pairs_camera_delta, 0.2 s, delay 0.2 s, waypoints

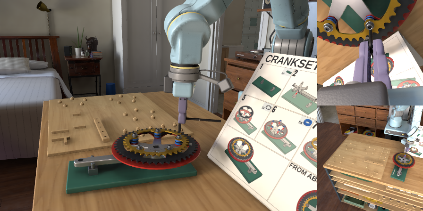R 54 27 611, -2 96 29, 19 -29 94, 4. Base. Camera 1156, 1 -96 -29

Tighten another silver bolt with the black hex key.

position x=+0 y=-1 z=+4 rotation rx=+0.4 ry=-43.5 rz=-13.1 grip=-4 | base forward=+0 left=-1 turn_left=+0.0
